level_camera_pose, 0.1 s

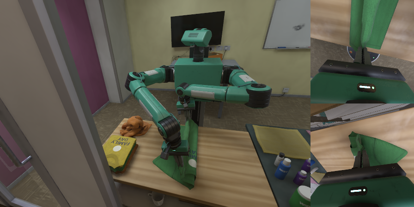R 75 569 456, 22 97 -7, -93 23 27, 4. L 179 565 808, 17 98 -5, -94 17 28, 5. Base. Camera 1458, -3 48 88, 100 7 0
R519642364522597493407523527004 L545641452517598495406517528005 B500500500

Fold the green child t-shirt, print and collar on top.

R513643366528596492408529527001 L539642454521598494406522528007
